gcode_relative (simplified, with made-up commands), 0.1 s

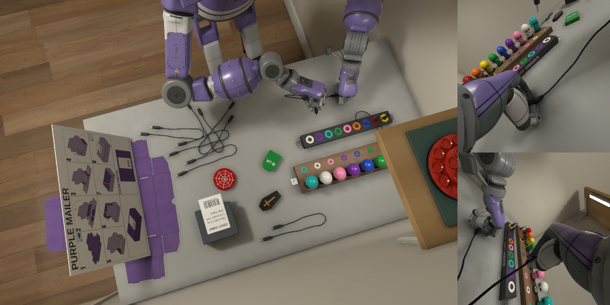R 464 47 151, 53 8 -85, 48 79 37, 0, tips 14 37 125, 16 56 127, 6 45 64, -10 43 56. L 431 207 -4, 0 -1 -100, -91 41 -1, 2, tips 18 -34 107, 18 -59 108, 6 -43 74, -10 -40 66. Base. Camera 680 -398 1181, -20 12 -97, 47 88 1

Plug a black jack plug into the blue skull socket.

T1 G91 G1 X0.0 Y0.0 Z0.0 A0.0 B0.0 C0.0 S0.1
T2 G91 G1 X0.0 Y0.0 Z0.0 A0.0 B0.0 C0.0 S1.4
T2 M100 (index) -0.2 -2.8 -0.1
